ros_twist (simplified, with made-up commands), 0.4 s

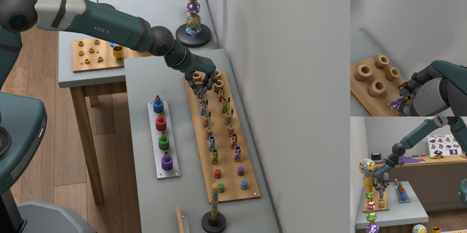R 561 318 69, 0 0 -100, 86 52 0, 7, tips 16 35 124, 23 59 125, 7 57 126. Base. Camera 835 -831 1210, -20 65 -73, 96 27 -2

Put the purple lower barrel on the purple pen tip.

twist: {linear: {x: -0.023, y: -0.178, z: 0.112}, angular: {x: 0.00, y: -0.01, z: -0.26}}
gripper: {position: 0.000}
thumb: {thumb_x: 0.000, thumb_y: 0.000, thumb_z: 0.000}
index: {index_x: 0.000, index_y: 0.000, index_z: 0.000}
middle: {middle_x: 0.000, middle_y: 0.000, middle_z: 0.000}
cmd_vel: {linear: {x: 0.000, y: 0.000}, angular: {z: 0.000}}
